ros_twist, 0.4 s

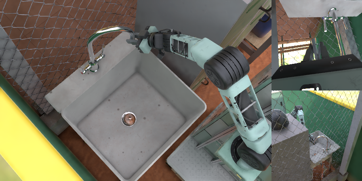R 207 -802 1088, 26 -76 -60, 95 32 0, 23. Camera 684 -379 2271, -26 -19 -95, -71 70 6

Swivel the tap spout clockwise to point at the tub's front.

twist: {linear: {x: 0.050, y: 0.070, z: 0.000}, angular: {x: 0.00, y: 0.00, z: -0.10}}
gripper: {position: 0.017}
